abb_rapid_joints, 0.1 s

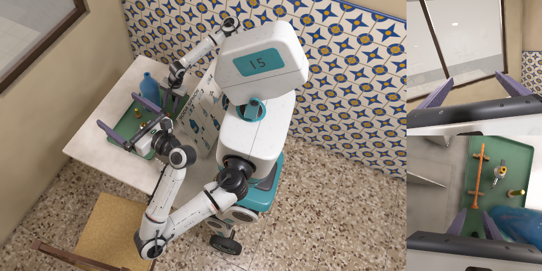R joints 90 48 -114 101 -95 53 -31, 483 -204 73, 14 18 -97, 99 -10 12, 46. L joints 70 54 -11 142 -120 87 44, 445 200 612, 94 -33 -7, -33 -94 -4, 128. Torso joints 383. Base. Camera 46 629 1403, 14 -48 -87, -94 -34 4
T_ROB_R: MoveAbsJ [89.7,48.1,-114.1,101.0,-95.4,53.2,-30.6], vmax, fine, tool0;
T_ROB_R: g_MoveTo 46.2;
T_ROB_L: MoveAbsJ [70.4,54.0,-11.3,142.4,-120.3,87.3,43.7], vmax, fine, tool0;
T_ROB_L: g_MoveTo 128.0;
Set_torso [382.6];
Set_base [0.0,0.0,0.0];

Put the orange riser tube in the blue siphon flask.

T_ROB_R: MoveAbsJ [89.3,47.8,-114.1,100.6,-95.6,52.9,-30.6], vmax, fine, tool0;
Set_base [0.0,-0.1,0.0];
